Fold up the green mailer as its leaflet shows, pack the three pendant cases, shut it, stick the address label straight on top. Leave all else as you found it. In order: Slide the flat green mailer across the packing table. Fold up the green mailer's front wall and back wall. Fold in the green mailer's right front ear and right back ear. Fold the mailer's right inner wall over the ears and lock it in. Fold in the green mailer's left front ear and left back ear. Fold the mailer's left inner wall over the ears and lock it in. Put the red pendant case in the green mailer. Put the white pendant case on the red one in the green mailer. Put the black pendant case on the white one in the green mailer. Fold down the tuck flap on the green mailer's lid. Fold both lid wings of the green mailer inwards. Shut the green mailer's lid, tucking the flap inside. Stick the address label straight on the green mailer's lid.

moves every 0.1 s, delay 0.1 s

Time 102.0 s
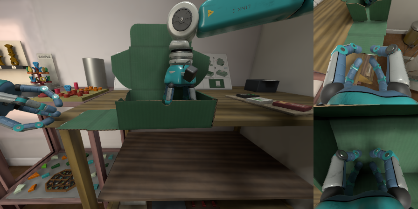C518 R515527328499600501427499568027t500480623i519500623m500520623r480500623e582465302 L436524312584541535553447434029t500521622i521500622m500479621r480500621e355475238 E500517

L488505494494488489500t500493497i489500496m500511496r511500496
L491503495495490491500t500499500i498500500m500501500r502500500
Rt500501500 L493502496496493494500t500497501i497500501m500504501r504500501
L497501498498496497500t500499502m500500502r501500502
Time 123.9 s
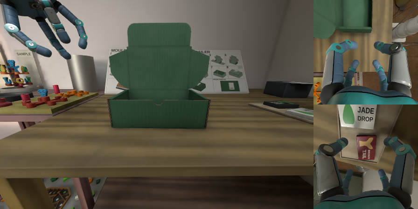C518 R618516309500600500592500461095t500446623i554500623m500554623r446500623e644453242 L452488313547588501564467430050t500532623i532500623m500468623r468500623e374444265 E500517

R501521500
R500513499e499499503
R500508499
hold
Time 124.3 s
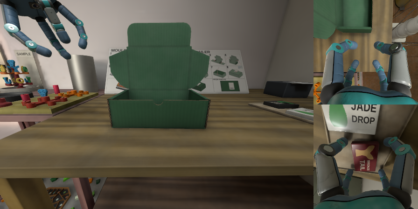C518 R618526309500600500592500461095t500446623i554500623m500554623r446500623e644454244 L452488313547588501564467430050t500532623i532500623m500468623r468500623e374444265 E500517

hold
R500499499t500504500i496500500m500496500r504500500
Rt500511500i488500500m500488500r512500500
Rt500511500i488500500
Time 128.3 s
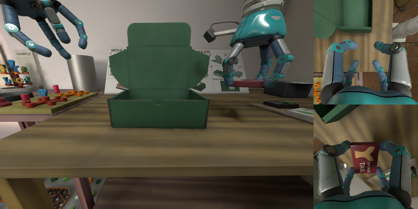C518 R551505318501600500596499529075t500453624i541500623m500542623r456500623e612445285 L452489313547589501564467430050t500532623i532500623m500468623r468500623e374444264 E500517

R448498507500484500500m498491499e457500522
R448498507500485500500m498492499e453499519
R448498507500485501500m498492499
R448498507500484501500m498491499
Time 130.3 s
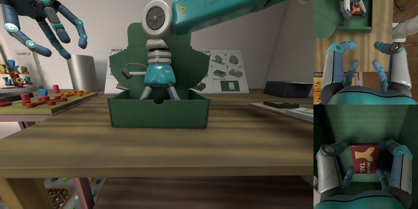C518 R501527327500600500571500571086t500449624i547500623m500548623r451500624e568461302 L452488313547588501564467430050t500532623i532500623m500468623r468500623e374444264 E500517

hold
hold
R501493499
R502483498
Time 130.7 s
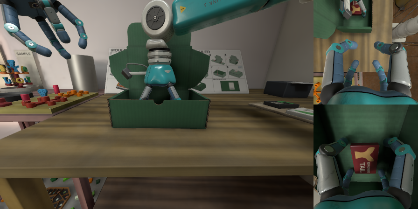C518 R501527327500600500571500571094t500446624i553500623m500553623r446500623e568461302 L452488313547588501564467430050t500532623i532500623m500468623r468500623e374444264 E500517

R503472497
R504462496
R509458495
R516460495500499500500e515477493
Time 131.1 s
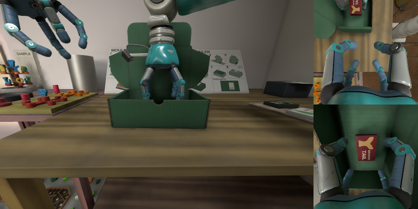C518 R503514326500600500571500571094t500447624i553500623m500553623r446500623e570455301 L452488313547588501564467430050t500532623i532500623m500468623r468500623e374444264 E500517

R528471497499498500500e526482492
R542486498499496500500
R550497499500495500500t500498500i502500500m500502500r498500500
R553500499500496500500
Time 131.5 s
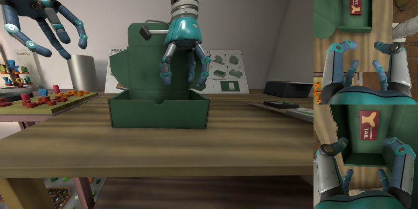C518 R515505325500600500568500573094t500447624i553500623m500553623r446500623e582448298 L452489313547588501564467430050t500532623i532500623m500468623r468500623e374444265 E500517

R553500498500496500500
R552500498500495500500
R552500499500495499500
R552501499499496499500e537501478
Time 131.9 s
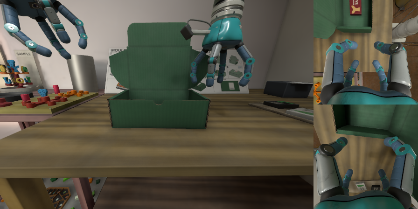C518 R538505325499600500563500578097t500445624i555500623m500555623r445500623e603449292 L452488313547588501564467430050t500532623i532500623m500468623r468500623e374444265 E500517

R552501499499496500500
R552500499500496500500
R552500499500495500500
R552500498500495500500
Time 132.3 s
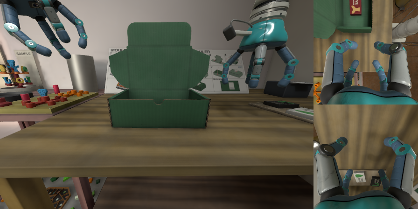C518 R564506325500600500557500582097t500445624i555500623m500555623r445500623e619450282 L452488313547588501564467430050t500532623i532500623m500468623r468500623e374444265 E500517

R551500498500496500500
R552500499500496500500e522501473
R552500499500496500500e518500475
R553500499500495499500
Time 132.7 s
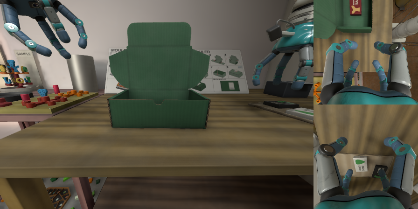C518 R586507326499600500551500586097t500445624i555500623m500555623r445500623e630452270 L452488313547588501564467430050t500532623i532500623m500468623r468500623e374444264 E500517

R547500499500496499500
R534500499500497500500
R520499499
hold
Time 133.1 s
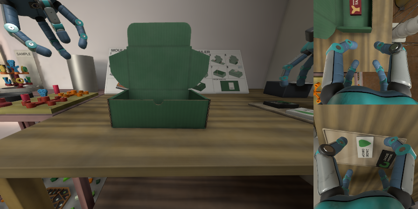C518 R603507326500600500547500588097t500445624i555500623m500555623r445500623e636453261 L452488313547588501564467430050t500532623i532500623m500468623r468500623e374444265 E500517

hold
hold
hold
R501509500t500501500r501500500
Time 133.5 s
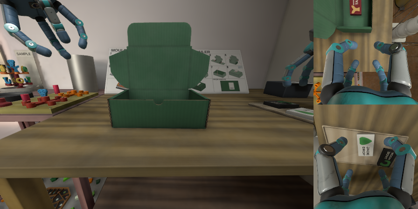C518 R605507326500600500547500588097t500445624i555500623m500555623r445500623e637454261 L452488313547588501564467430050t500532623i532500623m500468623r468500623e374444265 E500517

R503521500
R504530500
R504534501t500502500i497500500m500497500r503500500
R502529500t500503499i495500500m500495500r504500500
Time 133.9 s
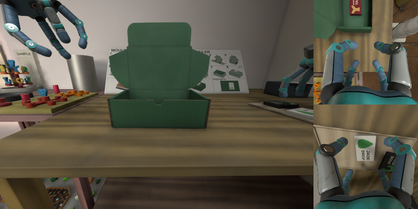C518 R606517326500600500547500588096t500446624i555500623m500555623r445500623e637456261 L452488313547588501564467430050t500532623i532500623m500468623r468500623e374444265 E500517

R501521499t500502500i498500500m500497500r502500500
R500513499t500502500i495500500m500496500r504500500
R500508499t500499500i501500500m500501500r500500499
Rt500499500i501500500m500501500r499500500
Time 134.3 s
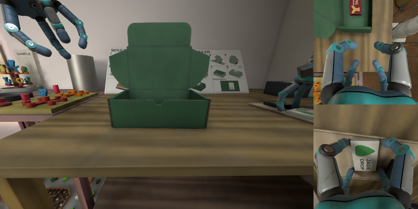C518 R607526327500600500547500588089t500448623i550500623m500551623r449500623e638460262 L452488313547588501564467430050t500532623i532500623m500468623r468500623e374444265 E500517

Ri503500500
Rt500504500i496500500m500496500r505500500
Rt500513500i488500500m500488500r512500500
Ri488500500r512500500
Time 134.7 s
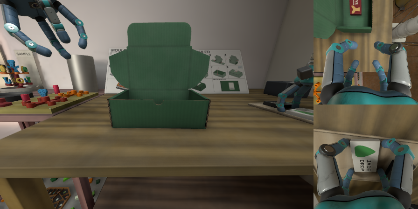C518 R607527326500600500547500588087t500450623i548500623m500550623r450500623e638460262 L452488313547588501564467430050t500532623i532500623m500468623r468500623e374444265 E500517

R500499500i494500500m500488500r511500500
Rt500498500m500497500r503500500
Rt500502499i491500499m500492499r507500499
R500498499t500504499i489500499m500491499r509500499
R500492499
R500483499e499492498
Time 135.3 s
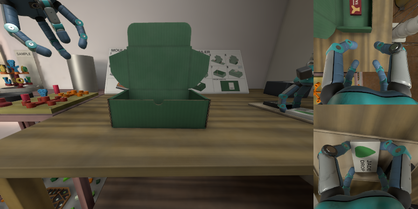C518 R607527326500600500547500588075t500455623i543500623m500544623r457500623e638460262 L452488313547588501564467430050t500532623i532500623m500468623r468500623e374444265 E500517

R500473500e498488498
R500468500
R500466499
R500466499
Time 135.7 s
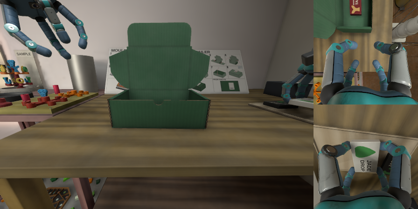C518 R607517327500600500547500588075t500455623i542500623m500544623r457500623e637456261 L452489313547588501564467430050t500532623i532500623m500468623r468500623e374444265 E500517

R500473499
R500481500
R500490500
Ri491499499r509499499
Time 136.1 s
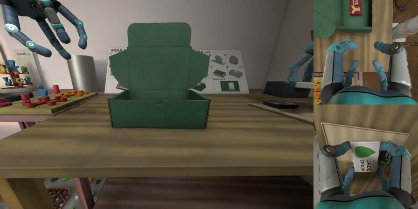C518 R607506326500600500547500588075t500455623i542500623m500544623r457500623e637453261 L452489313547588501564467430050t500532623i532500623m500468623r468500623e374444265 E500517

Ri491499499r509499499
Ri491499499r509499499
R498499499i491499499r509499499
R487498499500501500500i491498499r509498499
R474498499500502500500i491498499r509498499
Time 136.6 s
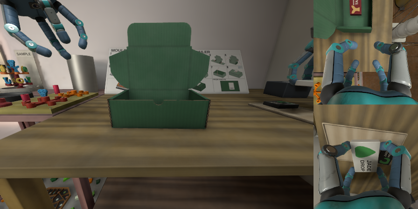C518 R606506327500600500547500588075t500455623i542500623m500544623r457500623e637453261 L452489313547588501564467430050t500532623i532500623m500468623r468500623e374444265 E500517

R460498499500503500500i491498499r509498499
R450498499500504500500i491498499r509498499
R445498500500505500500i491498499r509498499e481495526
R444498500500505500500i490498499r509498499e477494528
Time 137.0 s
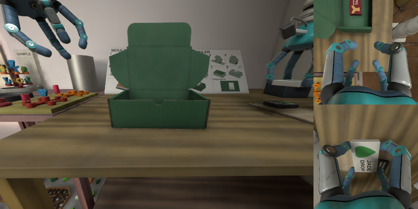C518 R587505326500600500551500586075t500455623i542500623m500544623r457500623e633453267 L452489313547589501564467430050t500532623i532500623m500468623r468500623e374444265 E500517

R445498499500505500500i490498499r509498499e475496528
R445498499500504500500i491498499r509498499e472496528
R445497499501504500500i491498499r509498499
R445497499501505500500i491498499r509498499
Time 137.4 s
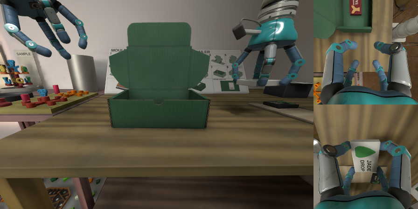C518 R563505326500600500557500582075t500455623i542500623m500544623r457500623e621450279 L452488313547589501564467430050t500532623i532500623m500468623r468500623e374444265 E500517

R446498499500505500500i490498499r509498499
R446498500500505500500i490498499r509498499
R446498500500505500500i490498499r509498499
R446498499501504501500i491498499r509497499e457495518
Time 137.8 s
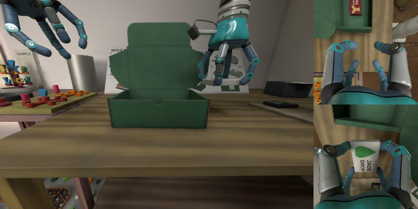C518 R539505325501600499563500577075t500455623i542500623m500544623r457500623e605449291 L452488313547589501564467430050t500532623i532500623m500468623r468500623e374444264 E500517

R446498499501504501500i491497499r509497499
R445498499500505500500i490497499m500492499r509497499
R447501499500505500500i490497499r509497499
R451506500501504500500i490497499r509497499
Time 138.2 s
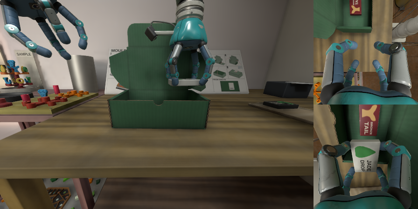C518 R518505325500600499568500573075t500455623i542500623m500544623r457500623e585449298 L452489313547589501564467430050t500532623i532500623m500468623r468500623e374444265 E500517

R467521501t500505500i490497499r509497499
R482534503i490497499m500493499r509497499
R492536504500500501500i490497498r509497498
R496530502i490497498r509497498
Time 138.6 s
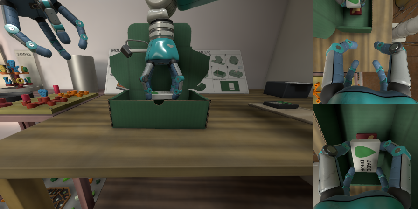C518 R503514326501600500571500571075t500455623i542500623m500544623r457500623e570454301 L452489313547588501564467430050t500532623i532500623m500468623r468500623e374444265 E500517

R498518500i490497498r509497498
R499509499t500503499i493498499m500494499r507498499
Rt500501500i498499500m500498500r502499500
Rt500499500i501500500m500501500r499500500
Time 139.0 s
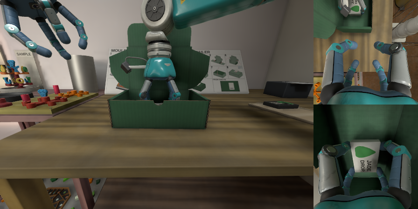C518 R501523326500600500571500571075t500455623i542500623m500544623r457500623e568459302 L452489313547588501564467430050t500532623i532500623m500468623r468500623e374444265 E500517

Rt500498500i502500500m500502500r498500500
Rt500497500i503500500m500503500r497500500
Rt500496500i504500500m500504500r496500500
Rt500492500i510500500m500509500r491500500
Rt500494500i508500500m500507500r493500500
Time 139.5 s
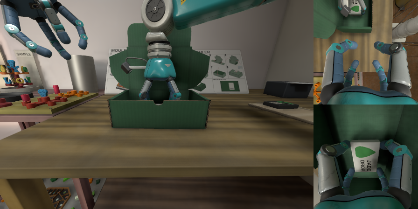C518 R501523326500600500571500571082t500452623i546500623m500547623r453500623e569459302 L452489313547588501564467430050t500532623i532500623m500468623r468500623e374444265 E500517

Rt500497500
Rm500501500
R501497499
R502489499
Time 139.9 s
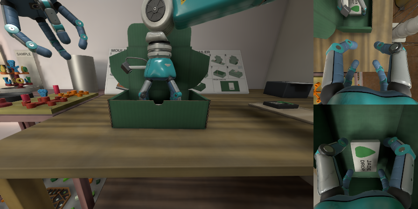C518 R501523326500600500571500571094t500446623i553500623m500553623r447500623e569459302 L452489313547588501564467430050t500532623i532500623m500468623r468500623e374444265 E500517

R503479497
R504468496e504480495
R508461495
R520464495
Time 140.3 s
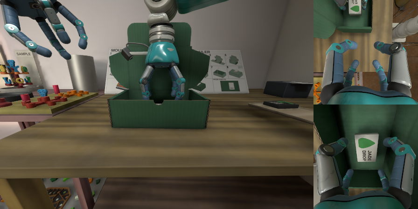C518 R503513326500600500571500571093t500447623i554500623m500553623r447500623e570454301 L452489313547588501564467430050t500532623i532500623m500468623r468500623e374444265 E500517

R532473495
R543484496500499500500
R548492496t500498500i502500500m500502500r498500500
R551497496500499500500
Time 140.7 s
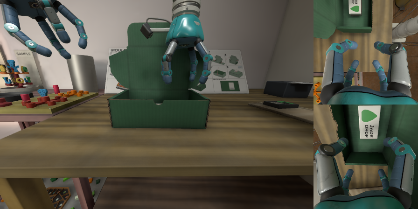C518 R518503324500600500570500572094t500447623i554500623m500553623r447500623e583448298 L452488313547588501564467430050t500532623i532500623m500468623r468500623e374444265 E500517

R551497496499498500500
R551497496
R551497497500499499500e539498479
R551498501500499499500
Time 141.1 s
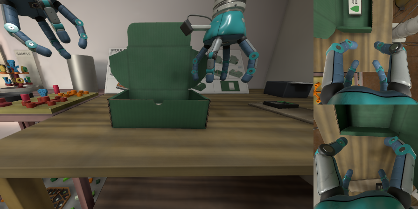C518 R538503323499600500569501573097t500445623i555500623m500555623r445500623e603448291 L452488313547588501564467430050t500532623i532500623m500468623r468500623e374444264 E500517

R550499506500499500500
R549501511500499500500
R548502516500499500500
R547502518499499500500
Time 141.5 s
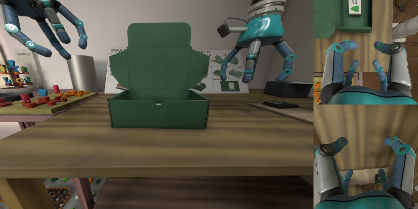C518 R562503327500600500567500574097t500445623i555500623m500555623r445500623e617449283 L452489313547588501564467430050t500532623i532500623m500468623r468500623e374444265 E500517

R547502518500499500500
R548502518500499499500e512503489
R547503518500498499500
R546502518
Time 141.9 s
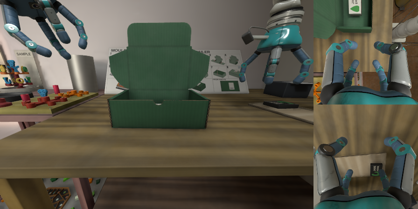C518 R583505336500600500566500575097t500445623i555500623m500555623r445500623e624452278 L452489313547588501564467430050t500532623i532500623m500468623r468500623e374444265 E500517

R547503518500499500500
R548503518500499500500
R545503517
R535501514501499500500
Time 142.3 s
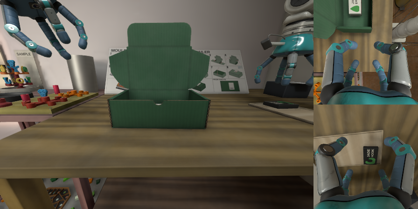C518 R604507345500600499565501576097t500445623i555500623m500555623r445500623e627455276 L452489313547588501564467430050t500532623i532500623m500468623r468500623e374444265 E500517

R524500509
R513499504
hold
hold
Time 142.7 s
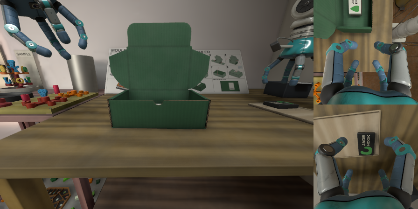C518 R612507348500600500564500577097t500445623i555500623m500555623r445500623e626457277 L452489313547588501564467430050t500532623i532500623m500468623r468500623e374444264 E500517

hold
R500509499500499500500i499500500
R500520500
R501530500
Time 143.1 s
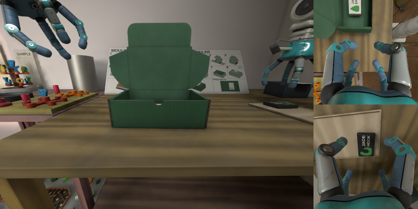C518 R613509349500600500564500577097t500445623i555500623m500555623r445500623e626458277 L452489313547588501564467430050t500532623i532500623m500468623r468500623e374444265 E500517

R501533500t500503500i497500500m500497500r503500500e501510502
R500529499t500504500i494500500m500494500r507500500
R499520499t500502500i498500500m500497500r502500500
R500513499t500503500i495500500m500496500r505500500
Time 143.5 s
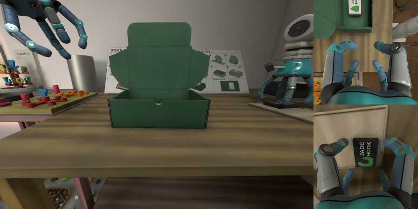C518 R613523349500600500563500577091t500448623i551500623m500552623r449500623e627462278 L452488313547588501564467430050t500532623i532500623m500468623r468500623e374444265 E500517

R500507499t500500499i501500500m500501500r499500500
R500503499t500499500
Rt500499500i502500500
Ri503500500m500502500 L500499500
